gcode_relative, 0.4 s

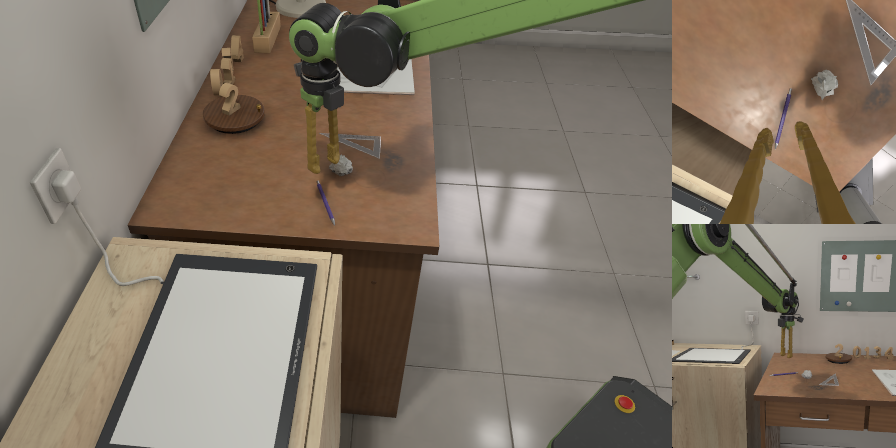R 859 364 106, -2 0 -100, 3 -100 0, 32. Camera 192 881 755, 55 -45 -70, -64 -77 0

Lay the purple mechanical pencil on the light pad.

G91 G1 X23.3 Y-11.2 Z-42.2 A0.2 B-0.6 C-21.2 S32.0
